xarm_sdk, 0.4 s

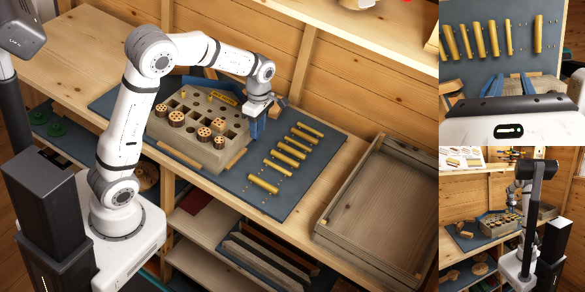R 486 -189 1011, 0 -14 -99, -100 -2 0, 36. Base. Camera -523 -658 2049, 60 36 -71, 58 -81 9
arm.set_servo_cartesian([485.6, -189.2, 1010.9, 179.9, -7.8, -89.1])
arm.set_gripper_position(278)
base.move(0.0, 0.0, 0.0)

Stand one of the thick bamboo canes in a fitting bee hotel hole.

arm.set_servo_cartesian([502.2, -233.4, 992.6, 180.0, 9.3, -89.3])
base.move(-0.2, 0.0, 0.0)
